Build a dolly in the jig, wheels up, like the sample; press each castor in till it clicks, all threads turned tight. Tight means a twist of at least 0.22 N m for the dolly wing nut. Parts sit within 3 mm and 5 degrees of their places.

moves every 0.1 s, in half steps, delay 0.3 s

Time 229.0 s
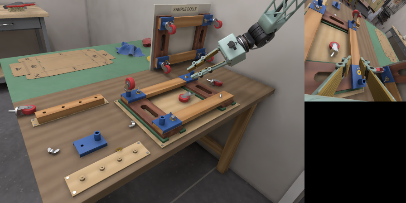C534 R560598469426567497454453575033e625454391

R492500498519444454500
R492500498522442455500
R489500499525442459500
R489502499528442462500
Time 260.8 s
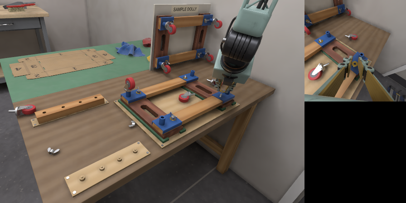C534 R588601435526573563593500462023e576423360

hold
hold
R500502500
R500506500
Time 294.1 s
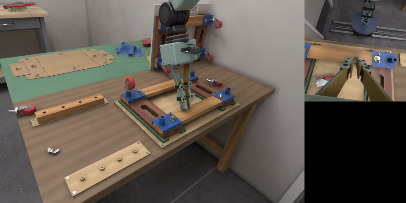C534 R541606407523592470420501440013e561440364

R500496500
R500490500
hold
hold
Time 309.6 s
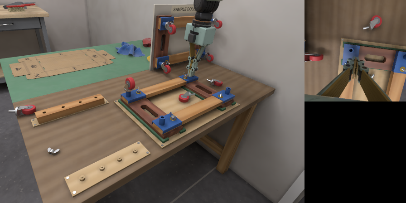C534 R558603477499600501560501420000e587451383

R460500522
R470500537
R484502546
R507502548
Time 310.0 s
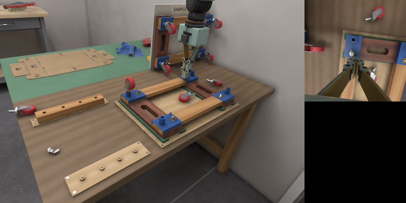C534 R549603475500600500560500420000e581454383

R525502544
R539502533
R548502515
R547500497
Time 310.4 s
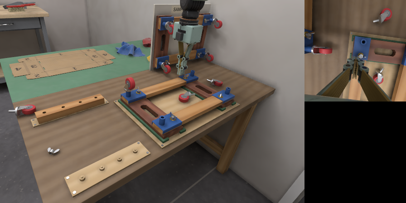C534 R547603484500600499561499420000e582464387

R541500480
R530500466
R521500454
R497498452499498497500
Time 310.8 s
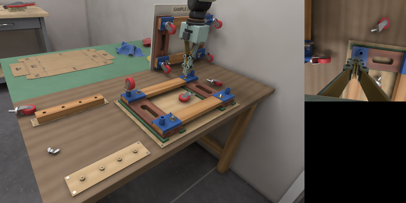C534 R556603486499600500561500420000e588460388

R477498457
R461500467
R453500483
R452500503
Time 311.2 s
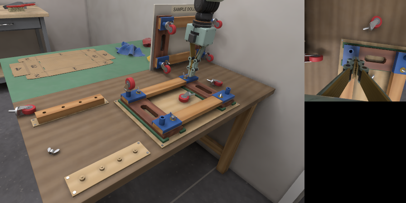C534 R559603477499600501561501421000e588451383

R457502519
R468502533
R480502544
R503502548
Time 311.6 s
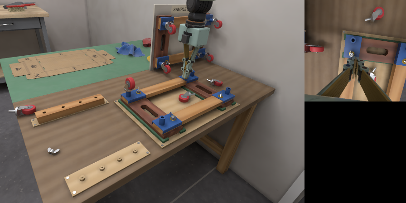C534 R550603474500600500561500421000e583452382

R520502544
R536500536
R546500521
R549500500
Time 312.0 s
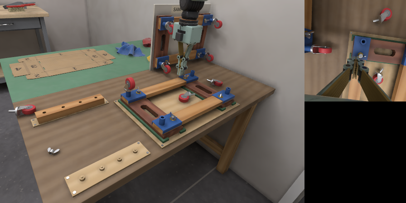C534 R546603482501600499561498421000e580462386

R545500482
R532500467
R522500457
R500498451
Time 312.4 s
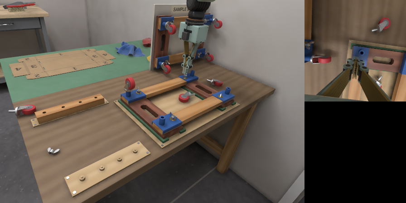C534 R556604487500600499561500421000e587461388

R482498455
R464500464
R454500479
R452500498
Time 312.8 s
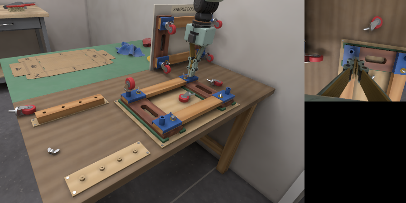C534 R559604479499600501561501421000e589453384

R454500515
R466502532
R477502542
R498502548
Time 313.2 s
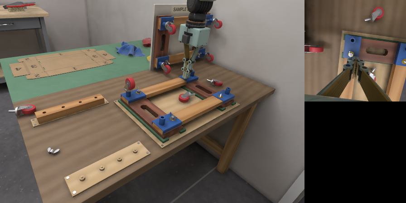C534 R550604475501600500561500421000e581454383

R517502547
R533502537
R545502522
R549500505
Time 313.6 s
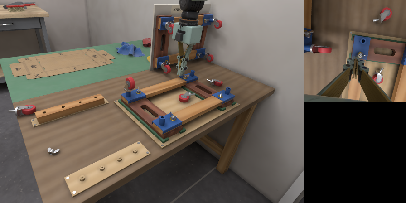C534 R546604482501600499561499421000e580462386

R547500488
R533498470
R523498458
R504498453
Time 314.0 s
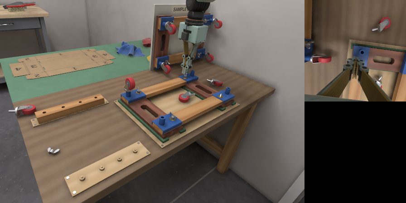C534 R555604487500600499561499421000e586464389

R486500453
R468500461
R456500476
R451500495
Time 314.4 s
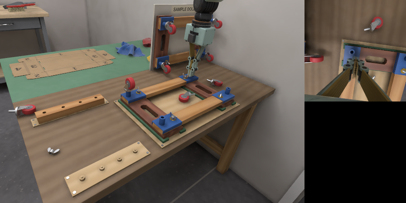C534 R560604480499600501561501421000e589454385

R453500512
R465502529
R475502541
R495502546
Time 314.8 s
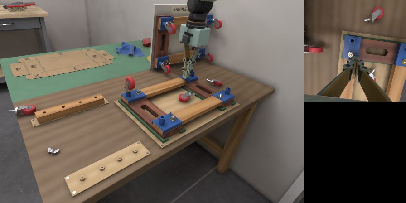C534 R550604474500600500561500421000e582454382

R512502547
R531502540
R542502528
R550500507
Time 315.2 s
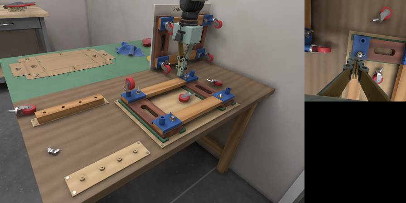C534 R546604482501600499561499421000e580461386

R547498490
R535498480
R525500477
R514500480
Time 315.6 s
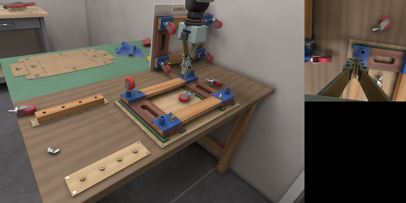C534 R555604487500600499561500421000e587462388

R506500487
R501502494
hold
hold
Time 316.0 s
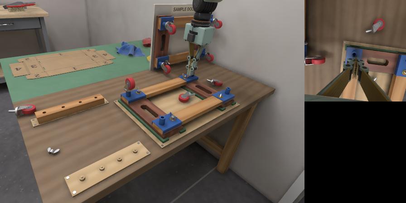C534 R560604483499600500561501421000e589457386

hold
R498488499
R496476500500506500530
R486478497500528500500
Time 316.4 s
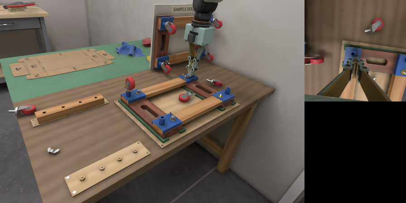C534 R560604482500600500561500421000e589457386

R473490495500552500500
R468498493500564500500
R471496492500564500500
R482498495500564500500
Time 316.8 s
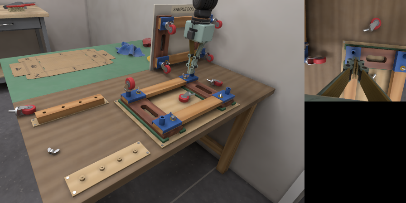C534 R559601482500600500554500416001e588455385

R494500499500564500500
R500500500499564502500
R500502500499560502500
R502512501500536500500
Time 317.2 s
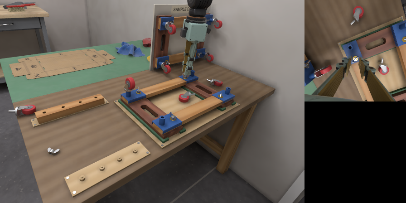C534 R553600481500600500507500400030e585455384

R500522500500512500482
R500516500
R500506500
hold
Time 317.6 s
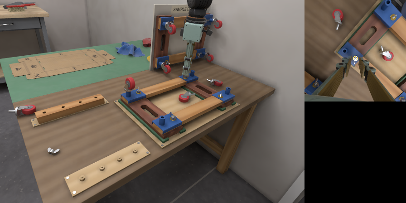C534 R553601481500600500467500405030e585456385

hold
hold
R500500500500504500500
R500500500500530500500
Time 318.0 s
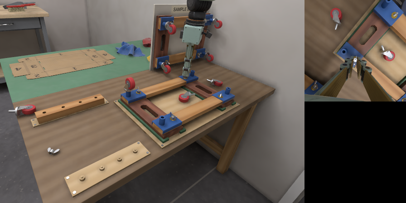C534 R553603481500600500467500406012e585457385

R500502500500558500500
R500502500500570500500
R500500500500572500500
R500500500500572500500
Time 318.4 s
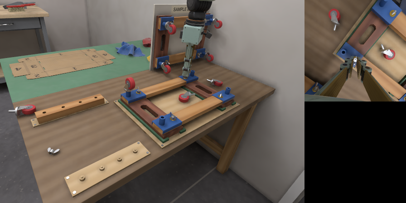C534 R553603481500600500452500412012e585457385

R500500500500570500500
R500500500500570500500
R500500500500572500500
R500500500500572500500
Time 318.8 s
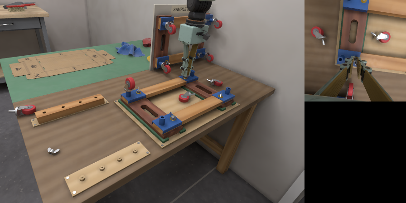C534 R553603481500600500413500450012e584457385

R500500500500566500500
R500500500500542500500
hold
hold
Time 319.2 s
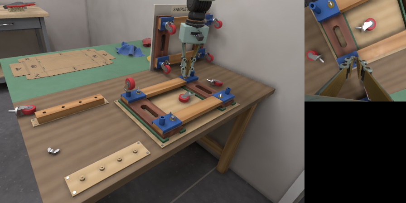C534 R553603481500600500400500495014e584457385

hold
R500500500499502502511
hold
hold
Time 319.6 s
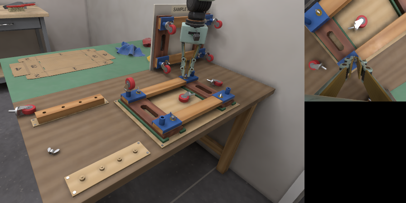C534 R553603481500600500401500513014e584457385

hold
hold
hold
hold
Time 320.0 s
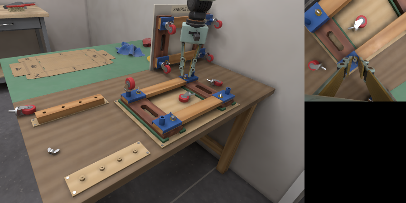C534 R553603481499600500401499513026e585457385

hold
R498476499
R489454495501496498504
R456446480505486498500
R421462465509474500507
R400480454513468502500
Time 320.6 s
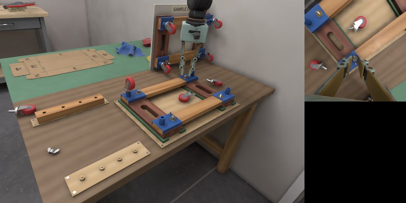C534 R552600481500600500401500513026e585456385

R393494451514466503504
R390506451514464503500
R390510451512464504503
R392508452512464508500
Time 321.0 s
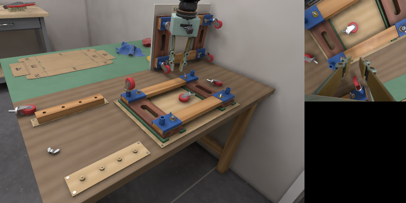C534 R535593473498600508400499493036e577446376

R392506452512464508504
R393506451511464510500
R391510450511464510504
R393510451510464512500
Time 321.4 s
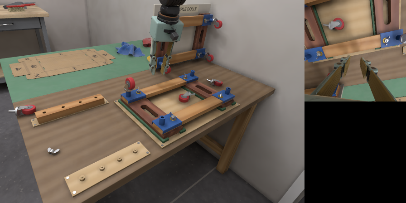C534 R508595461491598517407498463044e562440365

R390508451509462513503
R392508452507462513500
R392508452507464513504
R390508451506464514500
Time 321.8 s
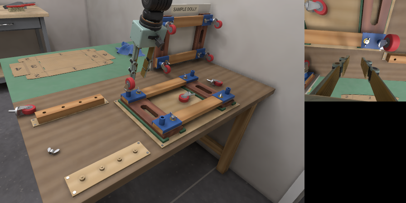C534 R484597450480596521421497438051e552439358

R390508451505462516504
R390508451504462518500
R390508451504462518504
R390508451504462518500
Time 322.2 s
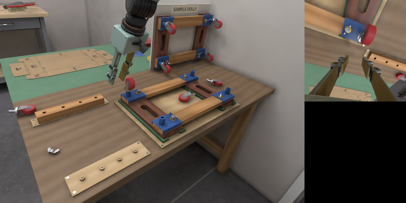C534 R463599440469593520439496421058e545441355

R389508453503462517503
R389508453500462518500
R388508451499462520504
R390508451499462520500
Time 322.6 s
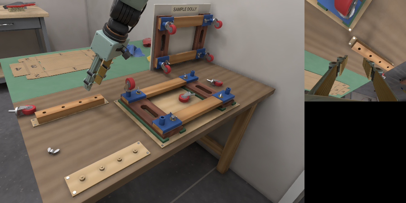C534 R436601428454588511467495406065e535449352

R390508451499462520504
R393506455499464520500
R401506457497466519500
R421504465496474516500
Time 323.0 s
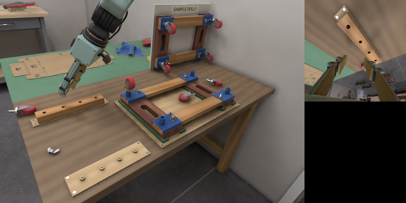C534 R412603417445583496496493400073e526462352

R448504478495482513500
R475500492
R491500500498498508500
hold
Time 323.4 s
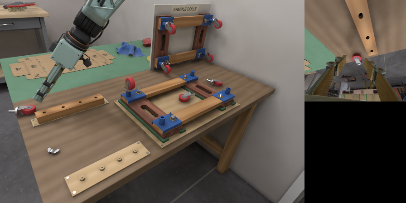C534 R396604409441579485515492401073e520474352

hold
hold
hold
R487520495
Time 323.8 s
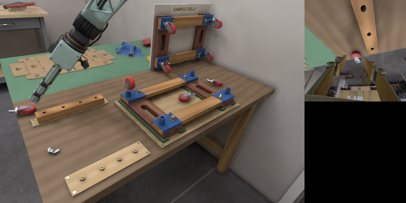C534 R394604409438577482518492402073e519478353

R472538488
R459556484502502501500
R457552483
R466542487
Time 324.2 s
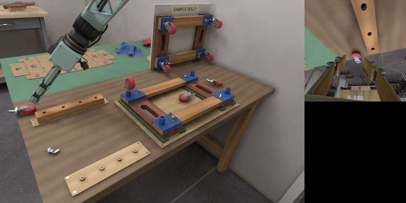C534 R391608408438577482518491402073e517483353

R479528494
R489510499
hold
hold
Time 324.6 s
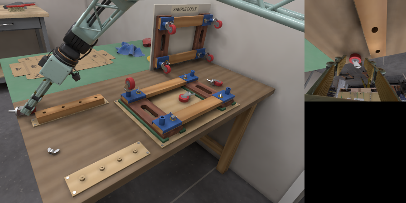C534 R385617405438577483518492402073e513491351

R500498500500500500465
R500500500
hold
hold
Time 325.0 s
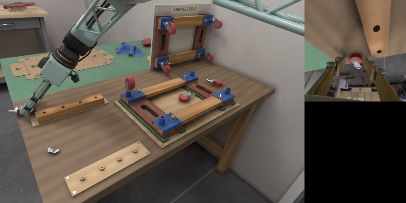C534 R384618405438576483517492402073e512493351

hold
hold
hold
hold
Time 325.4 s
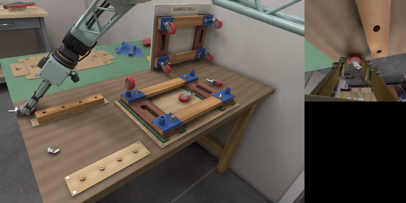C534 R384618405438576483517492402049e512493351

R500476500
R500446500
R502410501
R504392500
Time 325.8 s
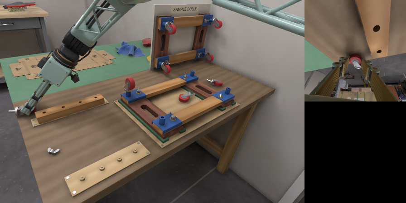C534 R384618405438576483517492402048e512493351

R521386495500498491500
R539390493502498483500
R570416486504498470500
R597444481505496462500
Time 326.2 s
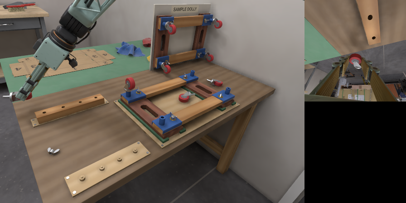C534 R386595405438577484517493402048e516475348

R614472479507496454500
R621490478507496450500
R622500476508496448500
R623502477509496446500
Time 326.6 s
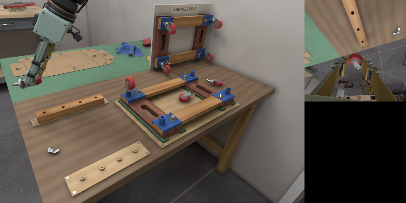C534 R405581401458590487516494402048e521454341

R623500479509496446500
R623502479509494446500
R623500477509494446500
R623502479511496447500
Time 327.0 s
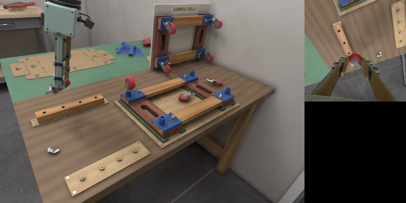C534 R428581397486599493516495401048e521446336

R623500479511496447500
R621500478513494448500
R621500478513494448500
R622500476513494448500
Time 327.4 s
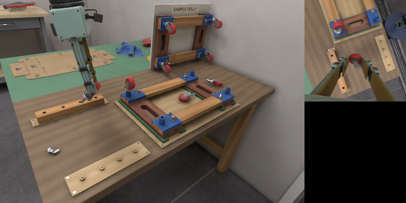C534 R458581391525597501518497402048e519441328

R623500479513496448500
R623500479513496448500
R616504478512496450500
R606508480510496454500
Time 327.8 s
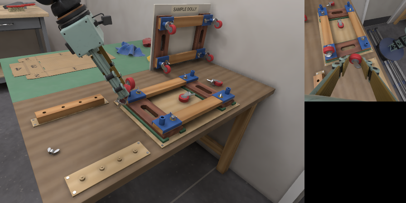C534 R485581386555583512522500402048e516440323

R581516485509496464500
R552520490505498476500
R523514494502500487500
hold
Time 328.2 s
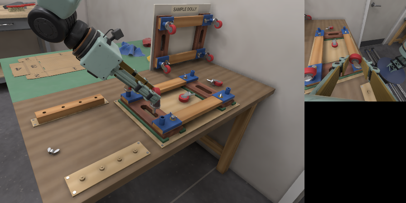C534 R507583383576562521526501403048e512445321

hold
hold
R500502500
R497504501
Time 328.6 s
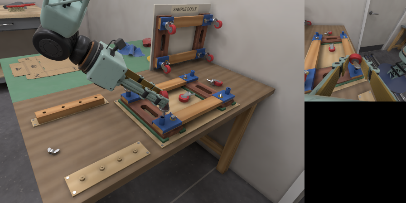C534 R510584382579558521526500403048e510448322

R496506503
R497508501
R500510500
R500512500
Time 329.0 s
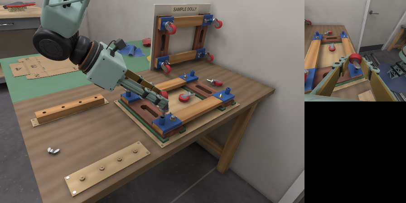C534 R509585382579558521526500403048e509449322

R500510500
R500510500
R500510500
R500510500
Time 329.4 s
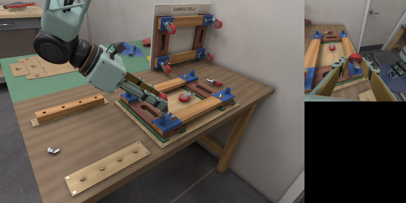C534 R509588382579557521526500403048e509451322

R500510500
R498510499
R498510499
R500510500
